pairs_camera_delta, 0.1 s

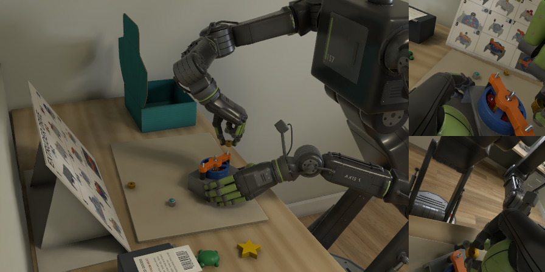R 64 13 1227, -4 88 48, 100 5 -2, 6, tips 16 32 124, 16 60 125, 7 45 63, -10 43 56, -22 42 51. L 50 113 1227, -65 17 74, 68 -32 66, 96, tips 15 15 121, 21 -111 121, 5 -110 125, -12 -105 122, -28 -104 103. Base. Camera 1529, 5 -88 -48

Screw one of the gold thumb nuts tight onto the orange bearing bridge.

R: position x=+0 y=+7 z=+4 rotation rx=+0.2 ry=-1.9 rz=-1.1 grip=-6 thumb thumb_x=+1 thumb_y=+10 thumb_z=-3 index index_x=+1 index_y=-9 index_z=-3 middle middle_x=+0 middle_y=+0 middle_z=+1 ring ring_x=+0 ring_y=+0 ring_z=+0 little little_x=+0 little_y=+0 little_z=+0 | L: position x=+0 y=+1 z=-1 rotation rx=+0.3 ry=+0.0 rz=-0.2 thumb thumb_x=-2 thumb_y=-12 thumb_z=+2 index index_x=-3 index_y=+11 index_z=+3 middle middle_x=+0 middle_y=+12 middle_z=+2 ring ring_x=+2 ring_y=+4 ring_z=+1 | base forward=+0 left=+0 turn_left=+0.0
